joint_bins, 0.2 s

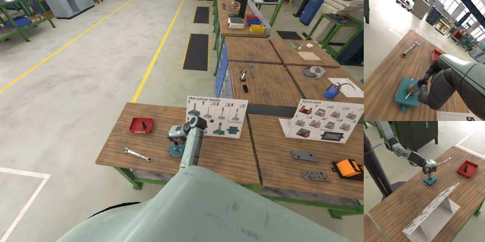R joints 77 18 88 37 -101 -77, 310 -450 121, -1 0 -100, 99 15 -1, 5, tips 22 37 128, 24 70 131, 8 52 84, -13 48 74. Torso joints 812. Base. Head -62 52. Camera 65 -67 926, 29 -54 -79, -88 -47 0

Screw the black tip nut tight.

127 109 155 113 159 184 0 128 128 128 128 128 128 128 128 126 128 128 127 128 128 128 128 128 128
